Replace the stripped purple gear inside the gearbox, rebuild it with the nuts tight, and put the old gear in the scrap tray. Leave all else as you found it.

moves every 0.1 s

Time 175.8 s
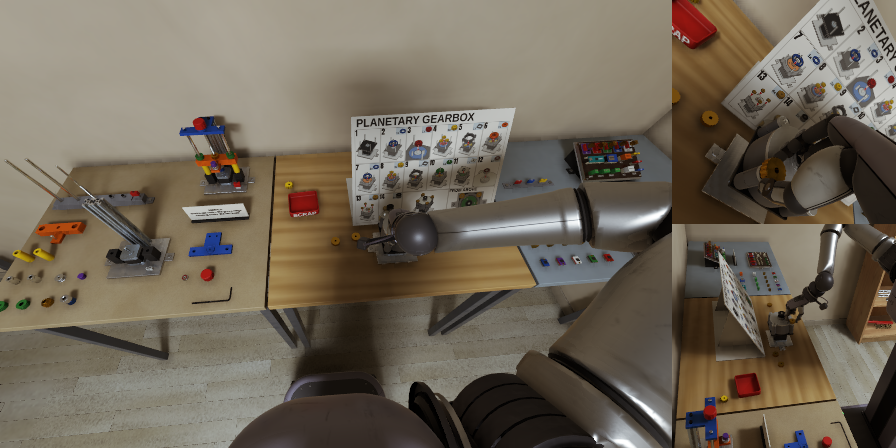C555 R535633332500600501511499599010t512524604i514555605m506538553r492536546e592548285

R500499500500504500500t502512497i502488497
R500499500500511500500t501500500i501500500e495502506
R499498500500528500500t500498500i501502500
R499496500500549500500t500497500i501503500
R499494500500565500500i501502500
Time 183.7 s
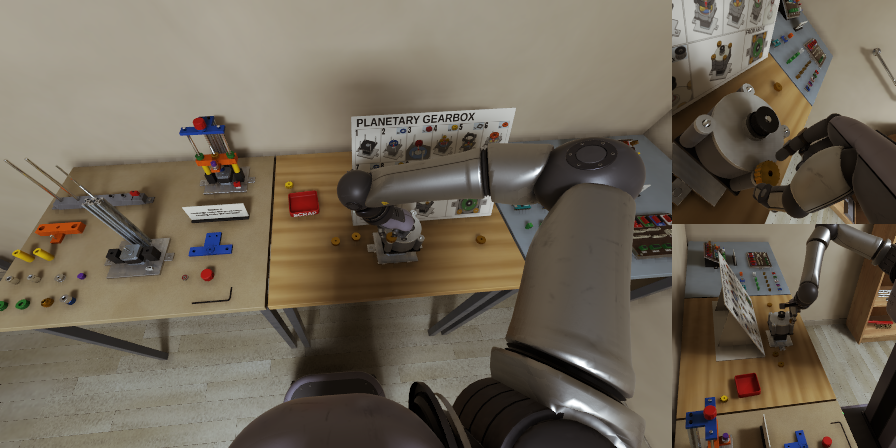C555 R535631332500600500600500505018t513518604i512560606m506537555r492535549e571552302

R499499498500575500500m500500505r500499505e483509510
R498499498500576500500m500500504r500499505
R499499498500576500500m500499503
R498499499500576500500m500500503
R499499499500576500500
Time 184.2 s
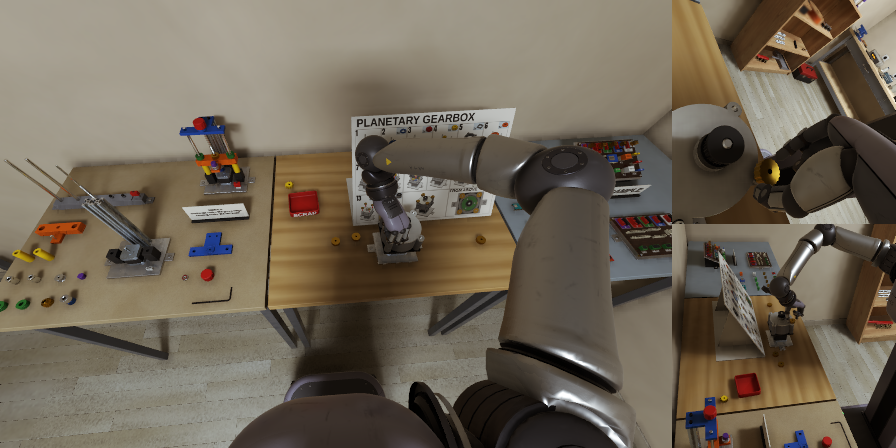C555 R535631332500600501540501408018t513518604i512561606m506537562r492534555e569557304

R499499499500576500500
R499499499500576500500e537510481
R499499499500576500500
R499499499500576501500
R500499499500576501500
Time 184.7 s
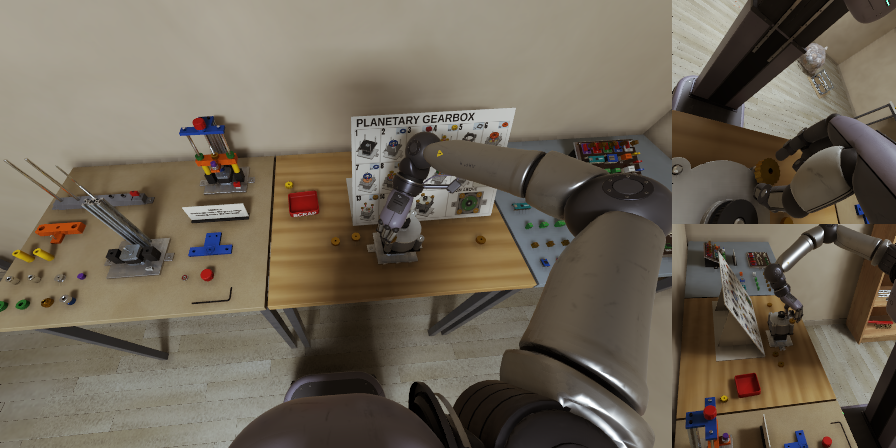C555 R535631332501600501437502423018t513518604i512561606m506537562r492534555e583560296

R500500499500576501500
R499502499500575501500
R498503499500573501500
R498504499500569502500
R497503500500552503500
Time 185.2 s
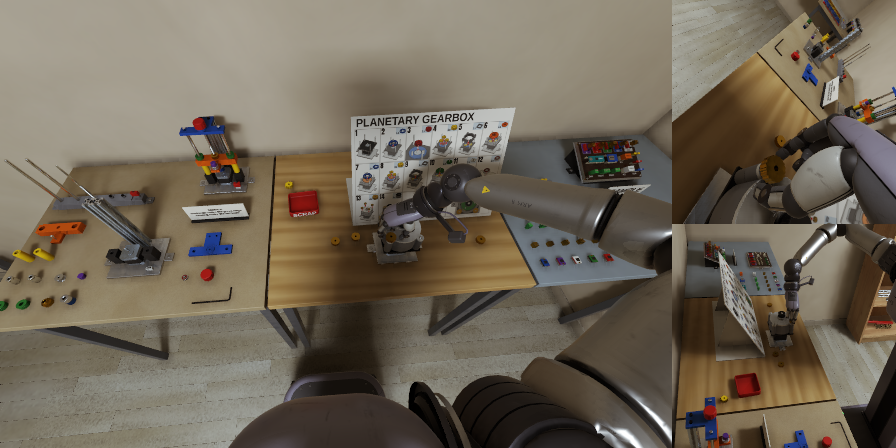C555 R535633332502600500401502516018t513518604i512561606m506537562r492534555e599558279

R496501500500531503500
R497499500
hold
hold
hold
Rt500505500i500494500
